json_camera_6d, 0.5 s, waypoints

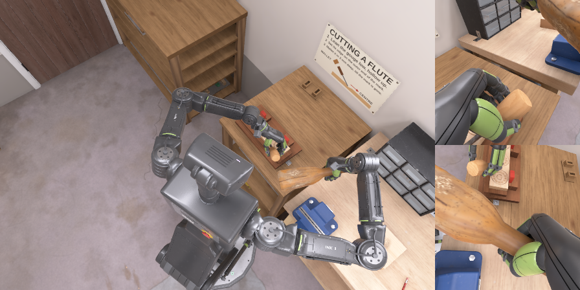R 447 134 1265, -10 74 67, -21 -67 71, 0, tips 15 48 120, 22 51 126, 4 43 122, -13 47 122, -27 48 108. L 255 38 1408, 6 80 59, -100 4 5, 32, tips 15 -23 124, 20 -71 125, 4 -69 125, -13 -65 122, -28 -67 109. Base. Camera 2278, -2 -42 -91
{"right": {"position": [0.447, 0.134, 1.265], "rotation": [-0.974, 0.069, -0.216, -0.206, -0.671, 0.713], "gripper": 0.000, "thumb": [0.015, 0.048, 0.120], "index": [0.022, 0.051, 0.126], "middle": [0.004, 0.043, 0.122], "ring": [-0.013, 0.047, 0.122], "little": [-0.027, 0.048, 0.108]}, "left": {"position": [0.255, 0.038, 1.408], "rotation": [-0.015, 0.595, -0.803, -0.998, 0.039, 0.048], "gripper": 0.032, "thumb": [0.015, -0.023, 0.124], "index": [0.020, -0.071, 0.125], "middle": [0.004, -0.069, 0.125], "ring": [-0.013, -0.065, 0.122], "little": [-0.028, -0.067, 0.109]}, "base": [0.000, 0.000, 0.000]}

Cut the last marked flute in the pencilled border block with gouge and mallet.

{"right": {"position": [0.448, 0.107, 1.295], "rotation": [-0.987, 0.008, -0.160, -0.120, -0.695, 0.709], "gripper": 0.000, "thumb": [0.025, 0.084, 0.095], "index": [0.018, 0.018, 0.106], "middle": [0.006, 0.035, 0.117], "ring": [-0.013, 0.047, 0.122], "little": [-0.027, 0.048, 0.109]}, "left": {"position": [0.255, 0.036, 1.411], "rotation": [-0.015, 0.593, -0.805, -0.998, 0.039, 0.048], "gripper": 0.017, "thumb": [0.019, -0.060, 0.111], "index": [0.020, -0.050, 0.119], "middle": [0.004, -0.059, 0.122], "ring": [-0.013, -0.064, 0.122], "little": [-0.028, -0.068, 0.109]}, "base": [0.000, 0.000, 0.000]}
